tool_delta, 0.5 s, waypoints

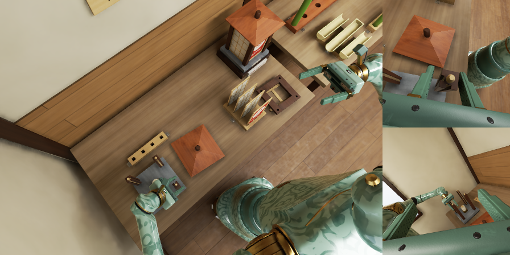R 384 647 329, -95 7 -30, -25 35 90, 110. L -52 1011 59, 53 74 42, 63 0 -78, 44. Base. Camera 1215, 1 96 29, 100 -1 0

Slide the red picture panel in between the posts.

R500500500 L578497479500499499481 B500500500
